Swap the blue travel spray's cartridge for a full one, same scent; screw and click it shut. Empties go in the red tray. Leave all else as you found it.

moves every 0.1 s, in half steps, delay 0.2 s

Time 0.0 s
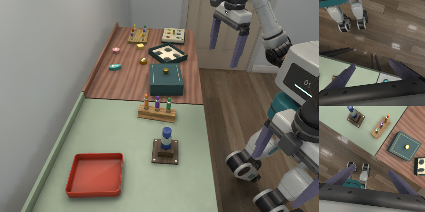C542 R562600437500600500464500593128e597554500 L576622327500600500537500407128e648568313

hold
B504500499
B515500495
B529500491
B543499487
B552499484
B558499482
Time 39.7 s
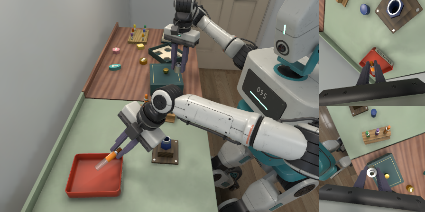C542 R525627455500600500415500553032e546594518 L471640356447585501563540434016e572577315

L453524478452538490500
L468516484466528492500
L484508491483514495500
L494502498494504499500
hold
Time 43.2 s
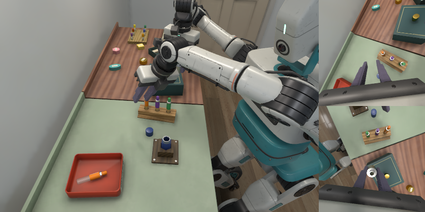C542 R525627455500600500415500553032e546594518 L489630412462588528582518554034e568569339

L515500530515482491500
hold
L500500500
hold
L500502500
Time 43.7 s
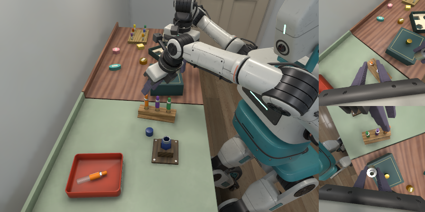C542 R525627455500600500415500553032e546594518 L495630423464586535570500571034e570567344

L494514504
L489528506
L488542508
L490546509
L494540504
L497530501
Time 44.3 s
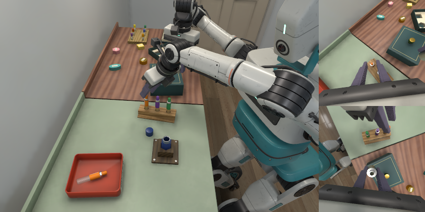C542 R525627455500600500415500553032e546594518 L493637424465587535571500571034e567571346

L500514500
hold
hold
L500500500500500500476
L500500500
hold
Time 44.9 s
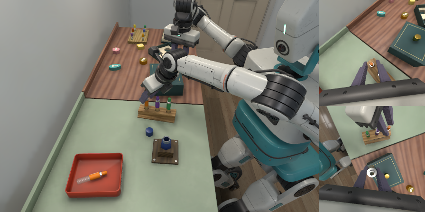C542 R525627455500600500415500553032e546594518 L492642425464586535571500571034e566572346

hold
hold
hold
L500484500
L500464500
L500438500
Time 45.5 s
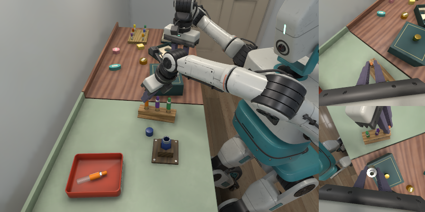C542 R525627455500600500415500553032e546594518 L492642425465586535571500571016e566572346

L500418500
L502404496
L506406487
L517434455
L529466423
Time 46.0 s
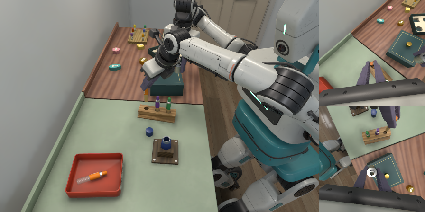C542 R525627455500600500415500553032e546594518 L492624424465587536571500571016e569568347

L535488404e540474411
L537498403
L539504404
L537506403
L535506402
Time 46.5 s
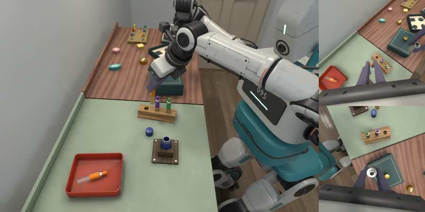C542 R525627455500600500415500553032e546594518 L501615402464586536571500571016e581561323

L536510405
L531520422e541512439
L523530442e530512456
L511534470
L502532490
